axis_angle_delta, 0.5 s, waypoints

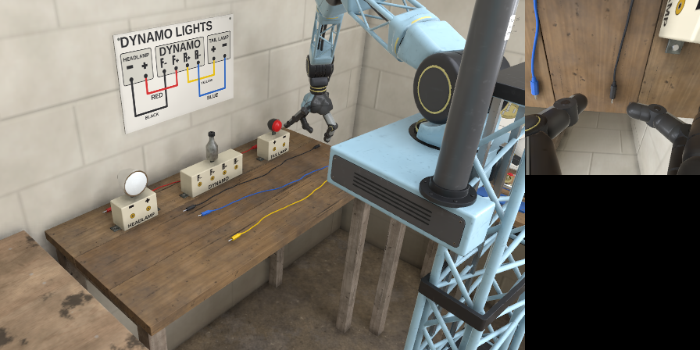R 778 -388 917, 2 -10 -99, 99 17 0, 53, tips 0 -48 174, 30 124 158, 0 29 160, -30 124 158. Base. Camera -367 866 1692, 66 -57 -50, -64 -77 3

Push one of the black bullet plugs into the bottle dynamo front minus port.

position: 0.2 -0.1 -1.0; rotation: -0.58 -0.81 -0.08 0.9; gripper: 2.8; thumb: 0.0 1.8 -1.6; index: 0.0 0.1 -0.1; middle: 0.0 -0.7 0.0; ring: 0.0 0.1 -0.1
base: 0.0 0.0 0.0
